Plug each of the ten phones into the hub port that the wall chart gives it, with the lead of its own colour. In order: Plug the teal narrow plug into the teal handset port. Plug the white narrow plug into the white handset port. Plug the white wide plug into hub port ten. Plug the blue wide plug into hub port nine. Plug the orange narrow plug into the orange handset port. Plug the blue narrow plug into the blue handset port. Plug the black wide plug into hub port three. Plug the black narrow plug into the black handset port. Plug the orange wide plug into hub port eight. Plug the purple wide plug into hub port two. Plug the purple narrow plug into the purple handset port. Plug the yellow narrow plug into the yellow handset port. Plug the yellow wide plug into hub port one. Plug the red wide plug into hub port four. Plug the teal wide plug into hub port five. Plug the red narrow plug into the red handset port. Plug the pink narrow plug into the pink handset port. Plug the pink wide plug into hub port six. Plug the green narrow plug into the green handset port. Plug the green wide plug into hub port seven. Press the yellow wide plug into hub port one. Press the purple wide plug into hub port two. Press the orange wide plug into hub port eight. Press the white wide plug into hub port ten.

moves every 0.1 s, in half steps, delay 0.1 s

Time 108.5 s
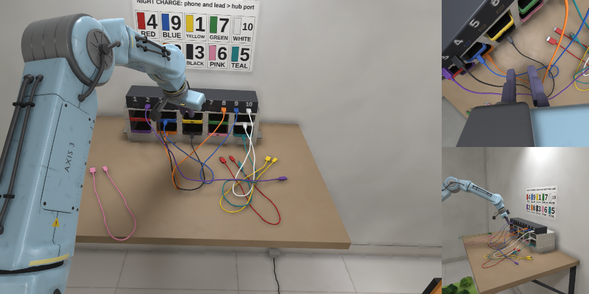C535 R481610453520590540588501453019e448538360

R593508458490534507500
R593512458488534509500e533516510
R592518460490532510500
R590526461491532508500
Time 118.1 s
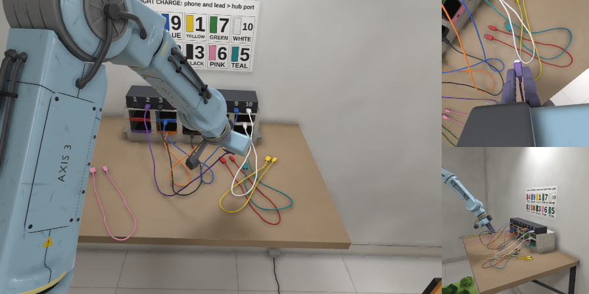C535 R508613412531581549584501445011e461517335

R393498501496468502500
R392502505499470502500
R394504509499470502500
R392506513499470502500
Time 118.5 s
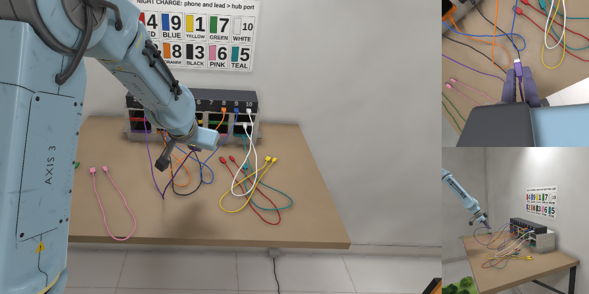C535 R485612411518583553594501467011e457513329

R394508517499472502500
R394508519499472502500
R401512530500476500500
R409518543500480500500
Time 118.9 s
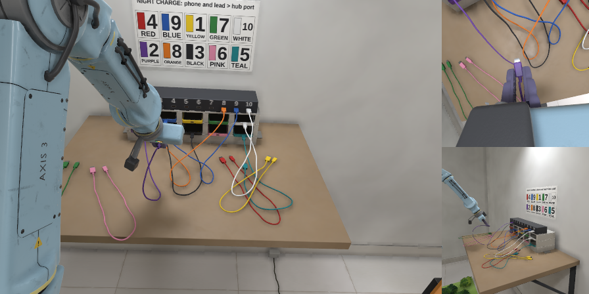C535 R461613415506584555599501488011e452513330

R421526560502486501500
R435532574504492501500
R447536583
R451536586506500499500
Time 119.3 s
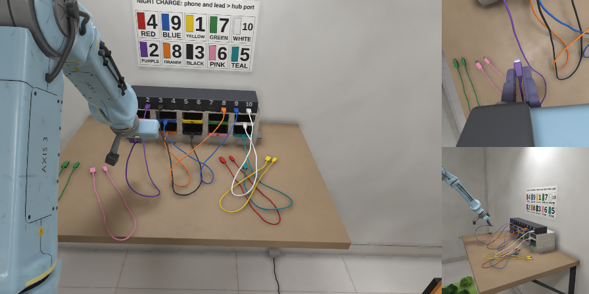C535 R446618425500583555600501499011e445520340

R463540588510500500500
R472544589513500500500
R486550590517502501500
R495552585520502500500
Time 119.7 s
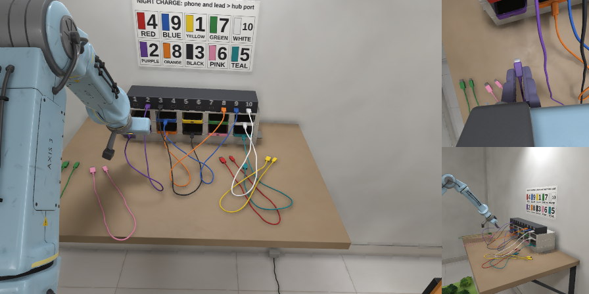C535 R436628447499580561600501500011e438533355

R503554575520500500500
R505548562517500501500
R505534542
R503522525506502499500
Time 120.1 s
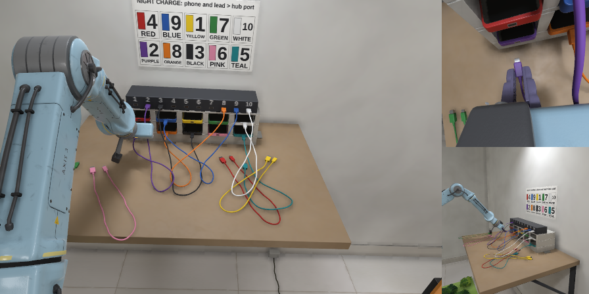C535 R435639463499571570600501500011e437548367

R503510510
R502504501500500500500
hold
hold
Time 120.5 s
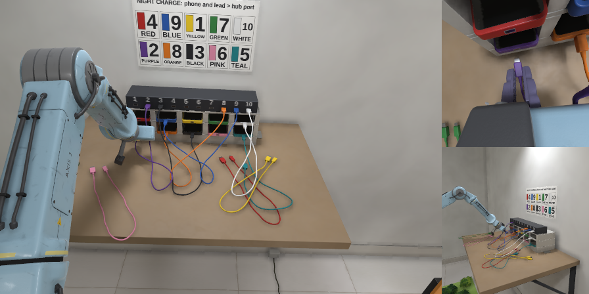C535 R435642466500570572600501499011e437552370

hold
R500498503496500499500
R500496503490500500500
R500498503490500500500
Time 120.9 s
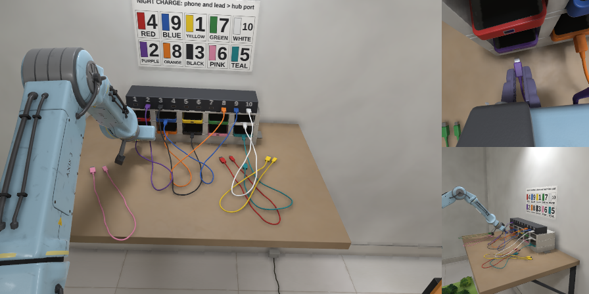C535 R436642467500570571600501499011e437552370

R500498503492500501500
hold
R502498501
hold
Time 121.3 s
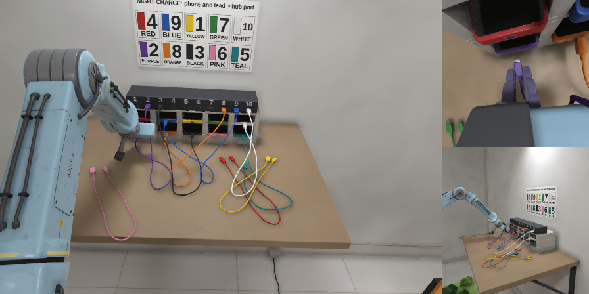C535 R435641467499575567600502499011e437552370

hold
hold
R502500507
R505500514
R503502515
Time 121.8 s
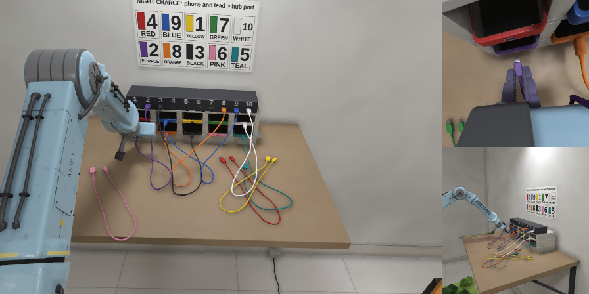C535 R436641468499575567600502499011e438552370

R500502513
R497500513
R499500514
R499500517
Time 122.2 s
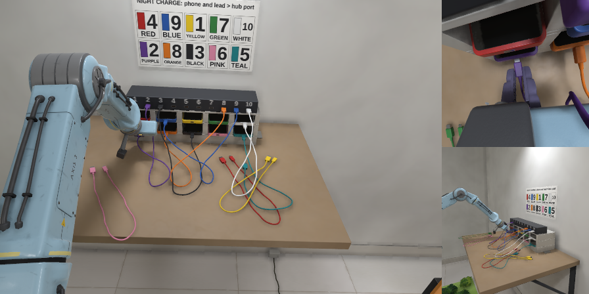C535 R436641470499575566600502499011e438554371

R500502520
R501502518
hold
hold
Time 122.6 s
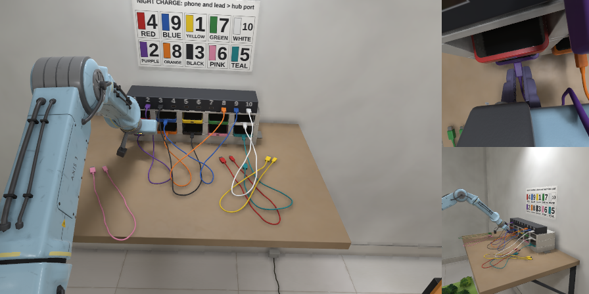C535 R436641472499575566600502499011e438556372

R501500506
R502500501501498498510
R500500500501500498508
hold
hold
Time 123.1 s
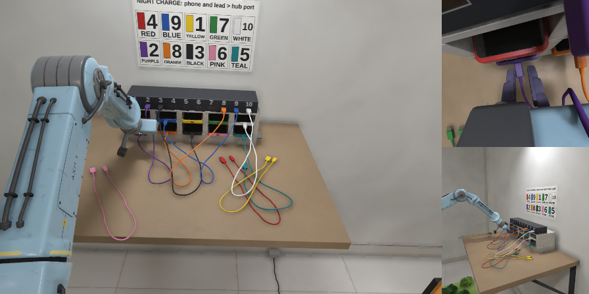C535 R436641472500575566600501499019e438555372

R501498498
R497488490
R495470484
R496440482497502500500
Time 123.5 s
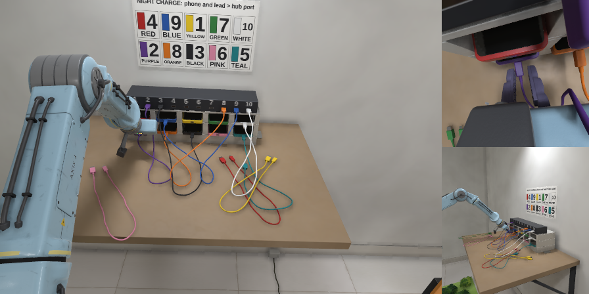C535 R436641471500575566600501499019e437554371

R499416484496504499500
R500402490494506501500
R504400495492508501500
R525420491493508500500
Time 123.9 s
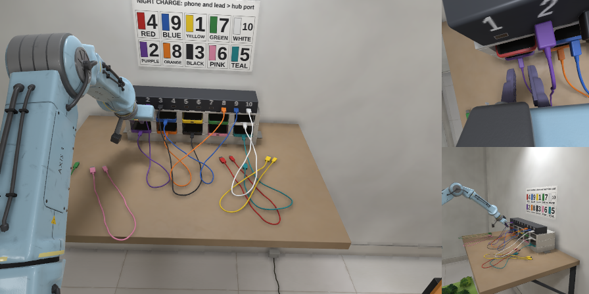C535 R435624468501576564600501496019e436544364

R546442483493506500500
R575470475493506500500
R593490471493508500500
R600502471489512501500
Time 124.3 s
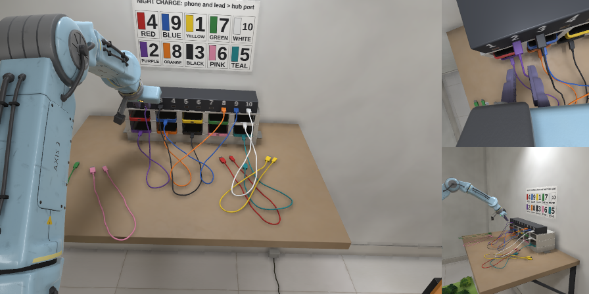C535 R442611465504579561600501492019e440537359

R600500476486516502500
R604502474483518502500
R603502471485518503500
R602502470484518505500
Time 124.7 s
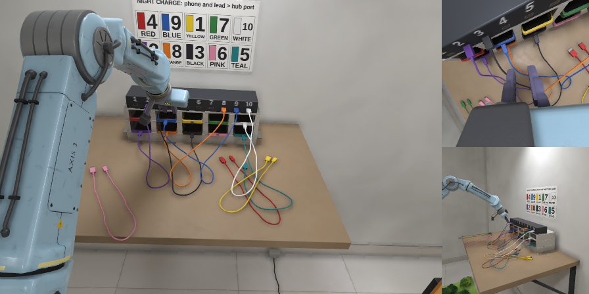C535 R467611458510585551598501480019e450535358

R599502470484518505500
R599502470484518505500
R600500468485518503500
R603500468485518503500
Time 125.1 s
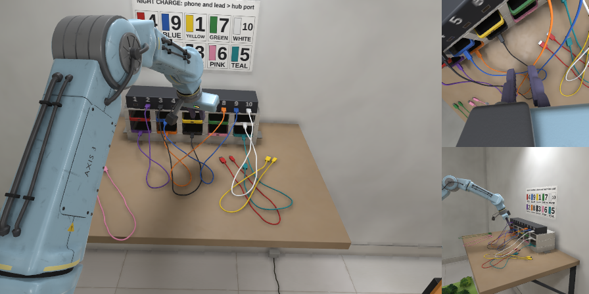C535 R489611451512591539594502467019e460537358

R602502470485518506500
R600504471484518508500
R602502470484518508500
R602502470487518507500
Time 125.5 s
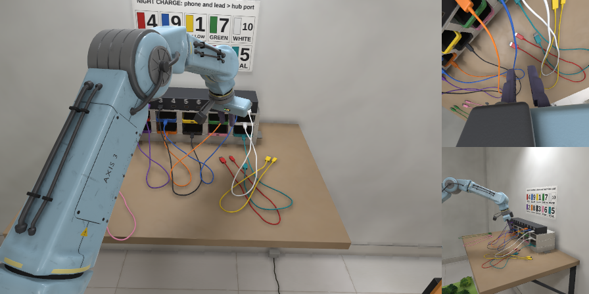C535 R511611444513596526589501454019e470541359

R600502468487516507500
R590502471487516507500
R575504477490514507500
R553502483494510505500
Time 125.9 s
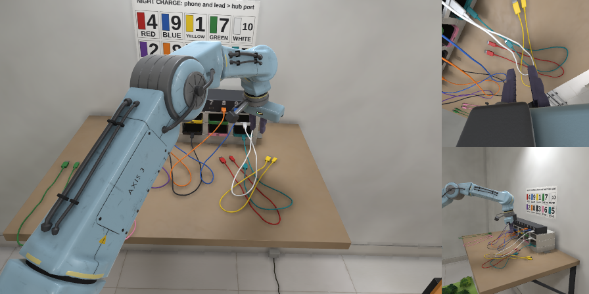C535 R532611437509598515582501443019e484551361

R534502488496506502500
R514500495
hold
hold
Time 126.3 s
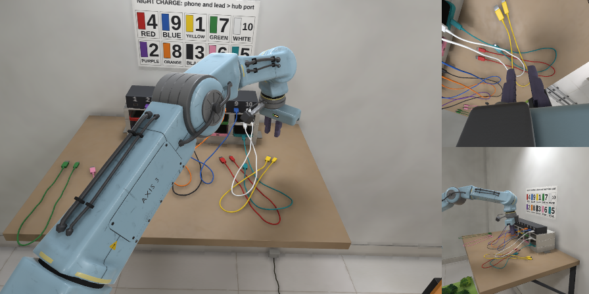C535 R540612434508599511579501439019e490557362

hold
hold
R505512506504496498481
R512528517509492495500
R521552529519486489500
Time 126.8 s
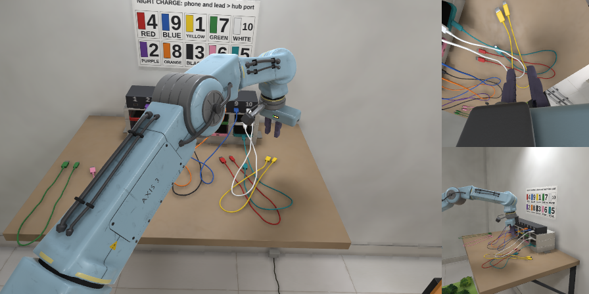C535 R541614435509599513580501440014e490557362

R528568539525480484500
R531576542529476482500
R533582546532476484500
R531582544534476486500
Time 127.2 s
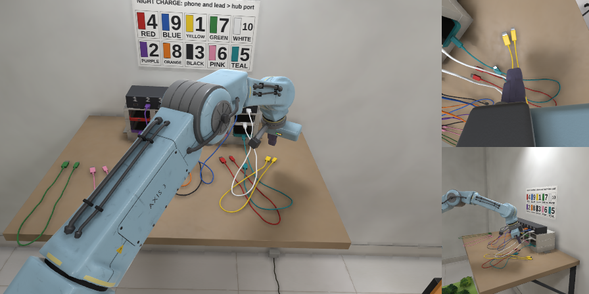C535 R547629444516593533589501454000e493560362

R533580543533478487500
R526566538526484490500
R520552533518488493500
R512536527
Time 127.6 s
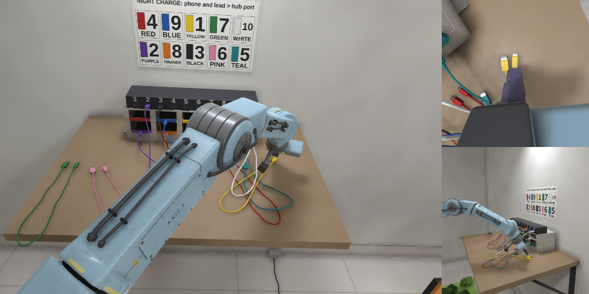C535 R553644453517583553594502467000e502571361

R507526520
R503518512
R502514504
hold
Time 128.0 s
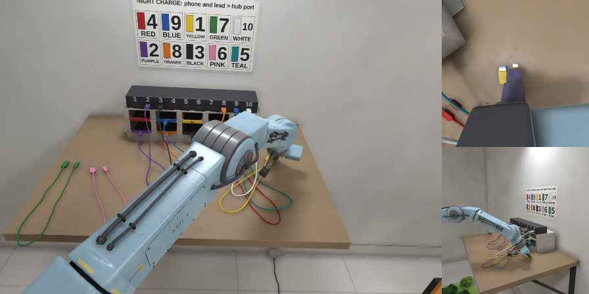C535 R555649456517581555595502469000e504581363

hold
R509504495
R517504491500500500500
R523504487
R519502489
